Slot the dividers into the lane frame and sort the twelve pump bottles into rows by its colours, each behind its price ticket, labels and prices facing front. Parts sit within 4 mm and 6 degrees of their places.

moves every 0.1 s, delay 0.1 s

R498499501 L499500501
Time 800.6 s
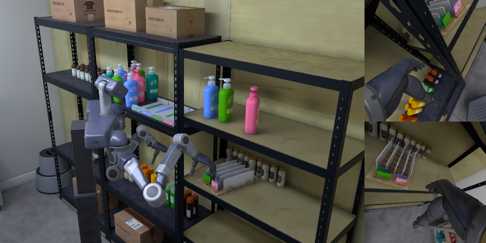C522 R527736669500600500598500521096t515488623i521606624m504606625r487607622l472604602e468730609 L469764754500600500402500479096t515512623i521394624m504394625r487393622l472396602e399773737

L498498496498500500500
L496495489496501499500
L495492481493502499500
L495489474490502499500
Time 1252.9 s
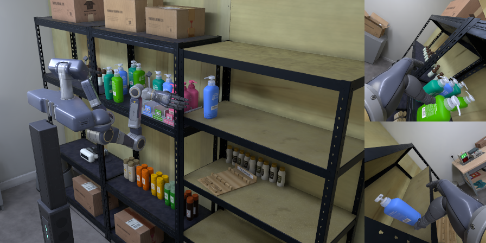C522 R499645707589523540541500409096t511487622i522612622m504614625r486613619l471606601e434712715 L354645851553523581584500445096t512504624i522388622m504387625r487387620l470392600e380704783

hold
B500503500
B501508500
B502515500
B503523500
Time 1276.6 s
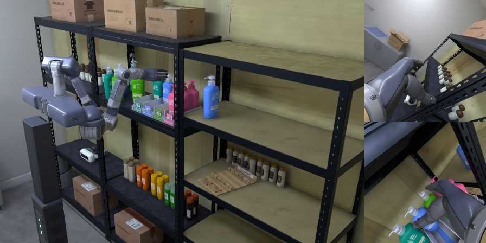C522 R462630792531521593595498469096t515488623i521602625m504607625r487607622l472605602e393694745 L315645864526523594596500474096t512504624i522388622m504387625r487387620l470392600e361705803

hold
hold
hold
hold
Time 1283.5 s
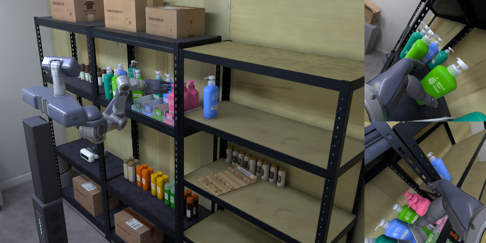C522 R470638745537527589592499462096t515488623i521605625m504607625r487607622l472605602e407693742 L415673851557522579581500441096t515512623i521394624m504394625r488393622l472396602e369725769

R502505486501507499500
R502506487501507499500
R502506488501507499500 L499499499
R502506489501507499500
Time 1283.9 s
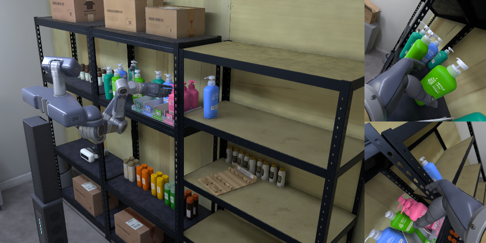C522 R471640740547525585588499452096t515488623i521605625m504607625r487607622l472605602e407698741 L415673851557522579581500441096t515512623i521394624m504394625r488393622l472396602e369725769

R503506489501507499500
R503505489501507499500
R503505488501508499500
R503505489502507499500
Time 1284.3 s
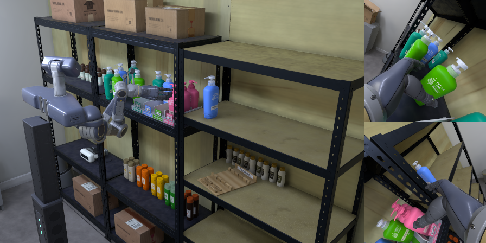C522 R474643735557523579581498442096t515488623i521605625m504607625r487607622l472605602e407703739 L415673851557522579581500441096t515512623i521394624m504394625r488393622l472396602e369725769

R502505490501506499500
R502504491501506499500
R500502494
R499500498
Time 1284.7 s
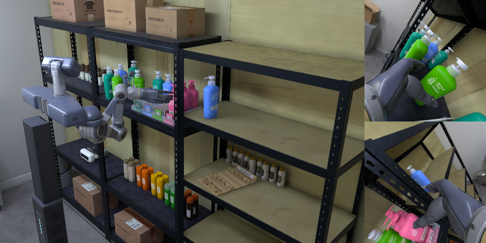C522 R475645731563521575577498436096t515488623i521605625m504607625r487607622l472605602e406707737 L415673851557522579581500441096t515512623i521394624m504394625r488393622l472396602e369725769

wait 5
R498500500 L498499499
hold
hold
hold
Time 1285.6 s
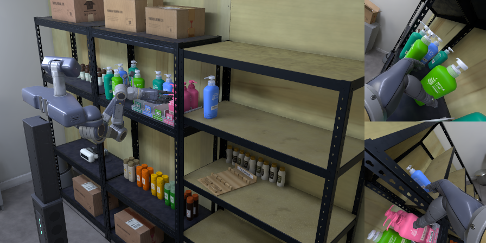C522 R475645732563521575577498436096t515488623i521605625m504607625r487607622l472605602e406707737 L415673851557522579581500441096t515512623i521394624m504394625r488393622l472396602e369725769

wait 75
L503500506
L508500513500501500500
L511500516
L511500516500499500500
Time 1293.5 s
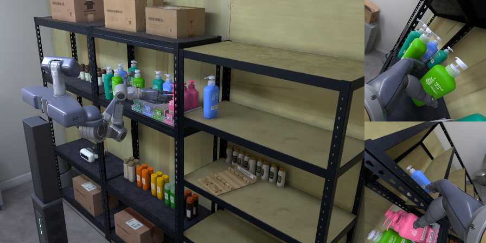C522 R475645732563521575577498436096t515488623i521605625m504607625r487607622l472605602e406707737 L418673855558523578580500441096t515512623i521394624m504394625r488393622l472396602e370723771

L509499515
L508499512
L506499509
L503499506501499500500
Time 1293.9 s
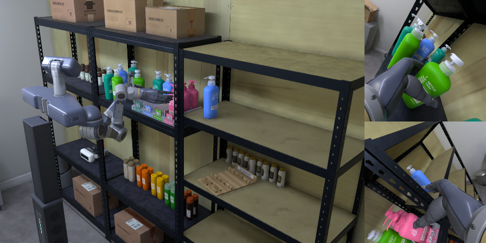C522 R475645732563521575577498436096t515488623i521605625m504607625r487607622l472605602e406707737 L423673862557523579581500441096t515512623i521394624m504394625r488393622l472396602e372719774

L501499503
L500499500500500500500
hold
hold
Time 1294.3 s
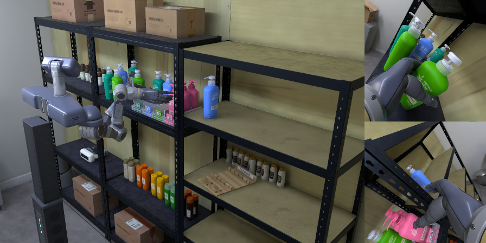C522 R475645732563521575577498436096t515488623i521605625m504607625r487607622l472605602e406707737 L423673864556522579581500442096t515512623i521394624m504394625r488393622l472396602e372718775

Lt500495501i500503501m500502500r500502500l500501501
Lt500485501i500515501m500511500r500510500l501507504
Lt500484501i500516501m500513500r500512500l501509504
Lt499491500m500513500r500511500l500508504
Lt500488502i500503501m500500501r500505500
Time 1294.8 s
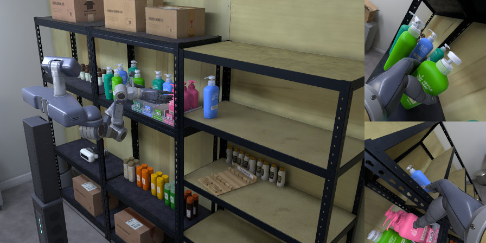C522 R475645732563521575577498436096t515488623i521605625m504607625r487607622l472605602e406707737 L424673864557522579581500442084t516504624i521405625m504404625r488403622l473404606e372718775

Lt500471501i500511503m500503501
Lt501454497i500520502m500507500r500505501
Lt502452496i500523502m500510500
Lt502454494i500525500m500512499r500507501l500501500
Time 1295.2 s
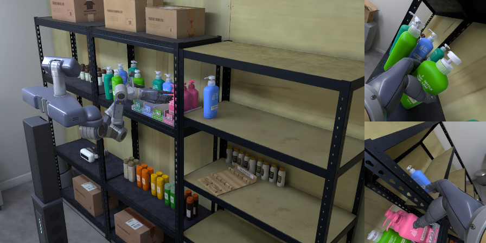C522 R475645732563521575577498436096t515488623i521605625m504607625r487607622l472605602e406707737 L424673863557522579581500442082t516500625i521404625m504404626r487403622l472405607e372718774

hold
hold
hold
hold
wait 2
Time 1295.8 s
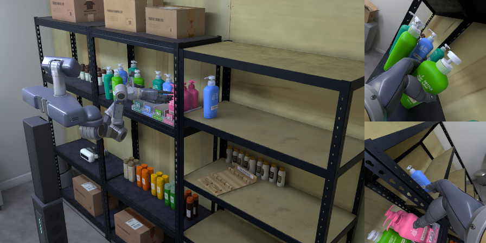C522 R475645732563521575577498436096t515488623i521605625m504607625r487607622l472605602e406707737 L424673864557522579581500442080t516501625i521406625m504405625r487404622l472406607e372718775

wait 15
Lt500454494i499523501m500510500r501506500
hold
hold
L498499499
hold
R499499498
R503501494499499501500 L499496499
R509503488499497502500 L500492499500501500500
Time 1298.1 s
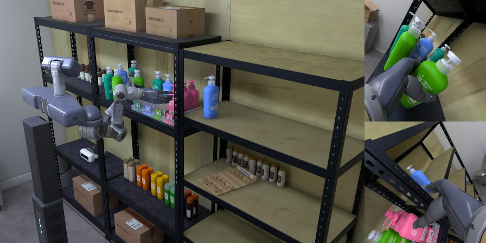C522 R475645731562522575577498437096t515488623i521605625m504607625r487607622l472605602e407706737 L423673864556523579581500442081t515500625i520405625m504405625r487404621l472406607e372718775

R512504485499496502500 L501485498
R513504483499496502500 L500480496501501500500t504455495r501508501
R512504481498496502500 L500475491t507455495
R512504481498496502500 L502473488
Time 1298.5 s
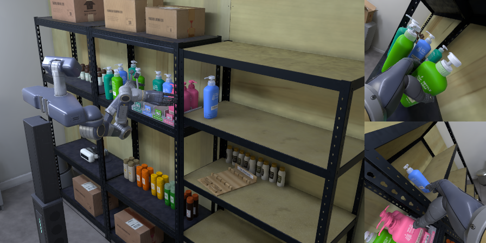C522 R481648725556526578581499442096t515488623i521605625m504607625r487607622l472605602e414701737 L424667863557523579581500441080t511500625i520406625m503404625r487403621l472406607e375714775

R512505482498496502500 L504472484t508455495
R512505482498497502500 L506473480
R513504483498497502500 L508472475
R513504484498497502500 L509472472
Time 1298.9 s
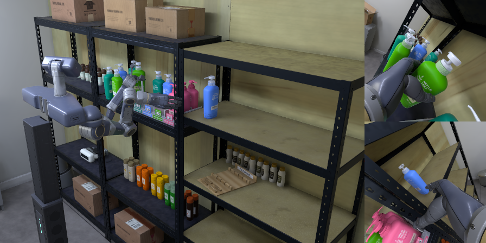C522 R487650718551530581584500446096t515488623i521605625m504607625r487607622l472605602e422697734 L427655855558522579581500441081t513501625i520406625m503405625r487403622l472406607e380707774

R513505483498498502500 L512472467500501500500
R512505483498499502500 L513472463500503500500
R511504483498501502500 L516476459500506500500t507455494r501507501
R511504484498502502500 L518480457501508499500
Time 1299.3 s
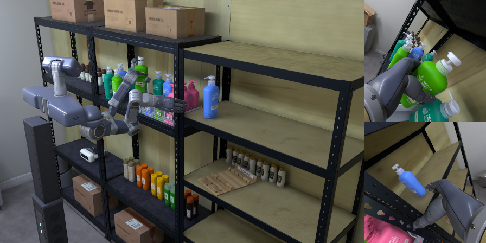C522 R494653711549534580585501448096t515488623i521605625m504607625r487607622l472605602e429694731 L434644839561523576578500437081t514501625i520406625m503405625r487403622l472406607e385699768

R511504484498503502500 L521486457501511499500
R512505484497505502500 L523492458500515500500
R514506482496508502500 L524497458500516500500
R517507479495510502500 L525500458500515500500
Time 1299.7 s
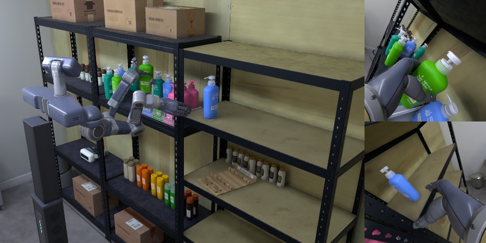C522 R500656703553540575581502441096t515488623i521605625m504607625r487607622l472605602e434694727 L446641820575522562563500423080t515500625i520405625m503405625r487404622l472406607e387699759

R518507479495509502500 L526501458500514500500
R517506479495509503500 L526501459500514499500
R513504483496508502500 L526502460500513499500
R508503487497506501500 L525504461501511500500
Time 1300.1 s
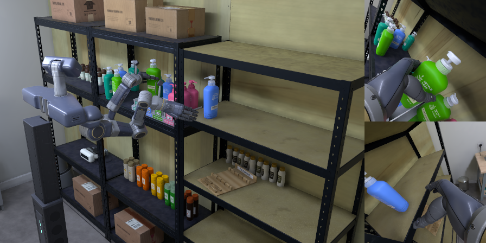C522 R509659694561547564572500431096t515488623i521605625m504607625r487607622l472605602e438696723 L459643800587522545546500411080t515500625i520405625m503405625r487404622l472406607e387700751

R503501493499503501500 L522508467501510500500
R499500498 L519512474500510500500
L514518484500509500500
R497498501 L508523495500508499500
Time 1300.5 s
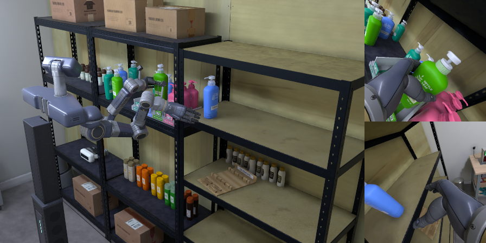C522 R511660692562548562571500429096t515488623i521605625m504607625r487607622l472605602e438697722 L469649788592522532532501405080t516500625i520405625m503405625r487404622l472406607e386703747

L508528505500507499500
L510529512500506500500
L512525516500504500500
L514518516
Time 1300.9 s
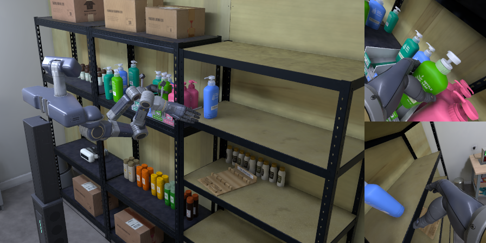C522 R511660693562548562571500429096t515488623i521605625m504607625r487607622l472605602e438697722 L475662792595522523524501403080t515500625i520405625m503405625r487404622l472406607e382711751

L513511514
L509506511
L503501506
Lt504455494
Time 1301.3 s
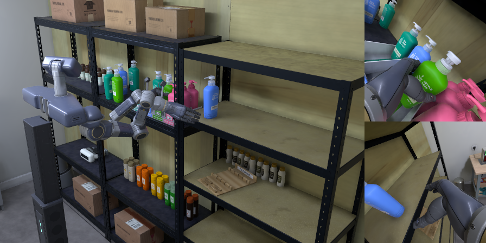C522 R511660692562548562571500429096t515488623i521605625m504607625r487607622l472605602e438696722 L481667797595521523523501403080t515500625i520405625m503405625r487404622l472406607e382711753

L496497500
hold
hold
hold
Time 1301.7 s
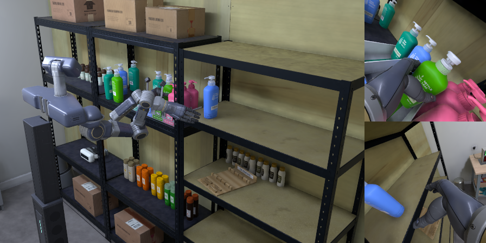C522 R510660692562548562571500429096t515488623i521605625m504607625r487607622l472605602e438696722 L481667797595521523523501403080t515500625i520405625m503405625r487404622l472406607e382711753

hold
R496499500 L496497500
R496498500
hold
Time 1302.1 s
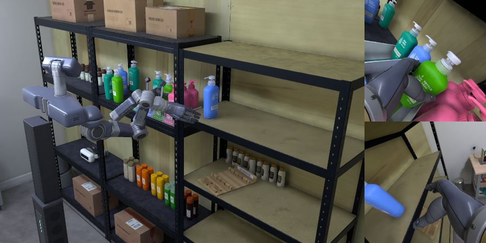C522 R510660693562548562571500429096t515488623i521605625m504607625r487607622l472605602e438697722 L481667797595521523523501403080t515500625i520405625m503405625r487404622l472406607e382711753

hold
L497497499
hold
hold
hold
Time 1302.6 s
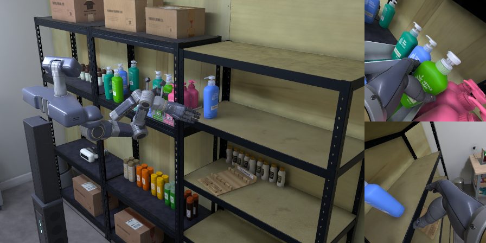C522 R510660693562548562571500429096t515488623i521605625m504607625r487607622l472605602e438696722 L481667797595521523523501403080t515500625i520405625m503405625r487404622l472406607e382711753

hold
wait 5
L500500502
L503502505
R497499500 L503503506
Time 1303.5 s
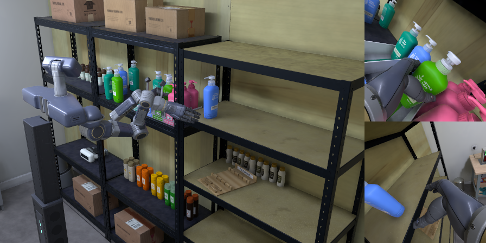C522 R510660693562548562571500429096t515488623i521605625m504607625r487607622l472605602e438696722 L482667798595521523523501403080t515500625i520405625m503405625r487404622l472406607e382711754

L502504505499501500500
L501504503
L499504502
L498503501
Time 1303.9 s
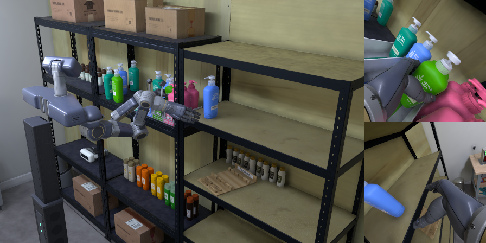C522 R510660693562548562571500429096t515488623i521605625m504607625r487607622l472605602e438697722 L484670800595522522522500403080t515500625i520405625m503405625r487404622l472406607e382711755

L497502500
hold
hold
hold
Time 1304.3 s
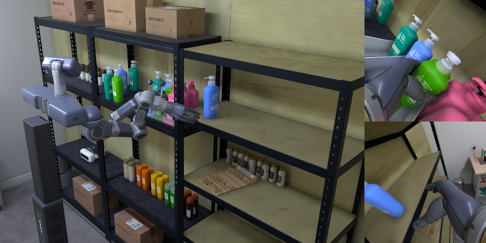C522 R510660693562548562571500429096t515488623i521605625m504607625r487607622l472605602e438697722 L484672800595522522523500403080t515500625i520405625m503405625r487404622l472406607e382712755

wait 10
Lt504456495i500524501r500506501
hold
Lt498500501i500498501m500488500r500491499l500493497
Lt496513498i500492499m500482498r500485497l499487494
Li500489497m500482497r501483495
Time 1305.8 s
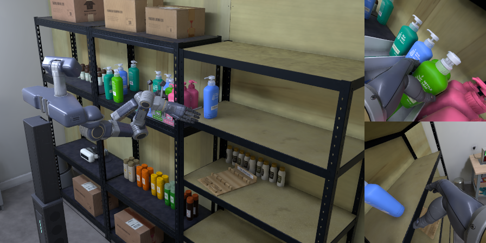C522 R510660693562548562571500429096t515488623i521605625m504607625r487607622l472605602e438696722 L484671800595522522522500403086t513502625i519402626m503400626r487400622l472403606e382711755

L498500500t498516494i502486496m500485497r500488497l499492496
L499503500500500500500t500503499m500496500r500495500
Lt501495501i501497499m500501501r500500501
Lt501490503i501499499
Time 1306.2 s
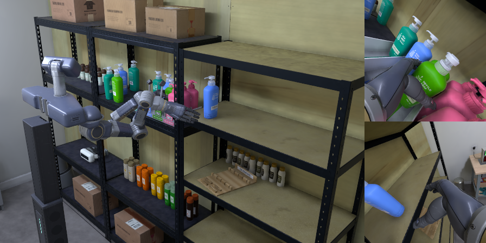C522 R510660692562548562571500429096t515488623i521605625m504607625r487607622l472605602e438697722 L484671800595521522522500403096t511515621i521388621m503383623r487385619l471394601e382711755

Lt501492502i501500500r500502501
Lt501495501i500500501
Li500502501m501500500
Li500501500
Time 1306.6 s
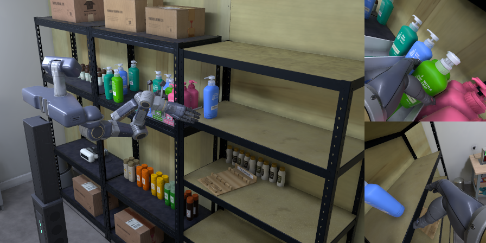C522 R510660693562548562571500429096t515488623i521605625m504607625r487607622l472605602e438697722 L484671800595521522523500403096t512505624i522388622m503386624r487387620l471394601e382712755

hold
Li501495498
Li501493496
hold
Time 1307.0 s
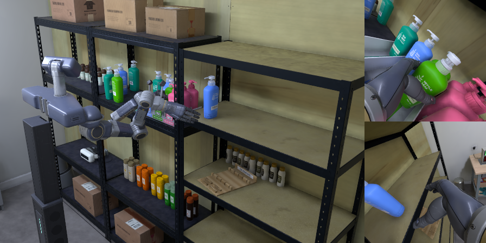C522 R510660693562548562571500429096t515488623i521605625m504607625r487607622l472605602e438697722 L484672800595521522523500403096t513505624i522390623m504386624r487387620l471394601e382712755

Li500498499
Li500499500
hold
Li500499500
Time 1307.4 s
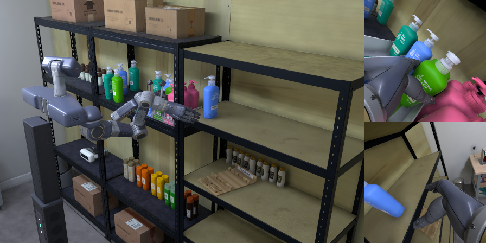C522 R510660692562548562571500429096t515488623i521605625m504607625r487607622l472605602e438697722 L484672800595521522522500403096t513505624i522388622m504386624r487387620l471394601e382712755

hold
hold
hold
hold
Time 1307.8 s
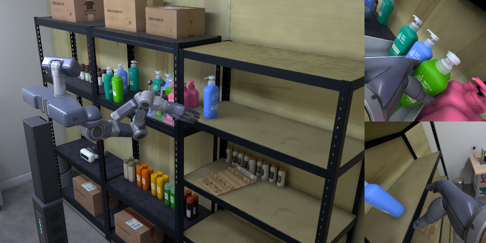C522 R510660693562548562571500429096t515488623i521605625m504607625r487607622l472605602e438697722 L484672800595521522523500403096t513505624i522390622m504386624r487387620l471394601e382712755

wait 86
L493499496
L488500491
L483500489
L478499491
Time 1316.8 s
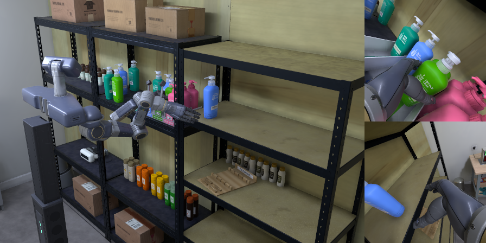C522 R510660693562548562571500429096t515488623i521605625m504607625r487607622l472605602e438697722 L481672797595521522522500403096t513505624i522390622m504386624r487387620l471394601e380715753

L474498495500498500500
L471498502500496501500
L467497510500494501500
L462496516500492500500
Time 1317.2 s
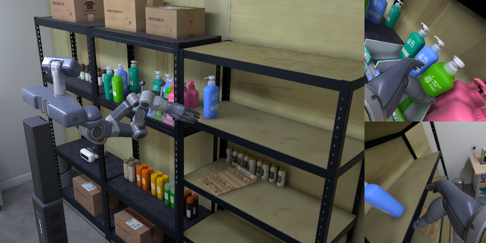C522 R510660692562548562571500429096t515488623i521605625m504607625r487607622l472605602e438697722 L470671797594522526526500404096t513505624i522390622m504386624r487387620l471394601e376720752

L458496520500491501500
L455495521499490501500
L453495521499489500500
L453495522500488501500
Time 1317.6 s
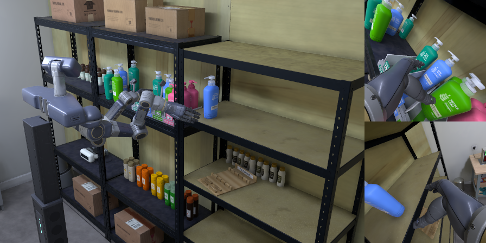C522 R510660693562548562571500429096t515488623i521605625m504607625r487607622l472605602e438697722 L451669806589523539540500408096t513505624i522390622m504386624r487387620l471394601e373724754

L454495522500487501500
L454495522500487500500
L454495523500486500500
L454495523500485500500
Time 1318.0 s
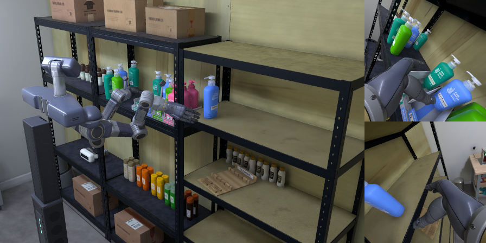C522 R510660693562548562571500429096t515488623i521605625m504607625r487607622l472605602e438697722 L431667817580524555557500418096t513505624i522390622m504386624r487387620l471394601e371726757

L454496522500485499500
L454496521500485499500
L454495521500484500500
L454495522499483500500
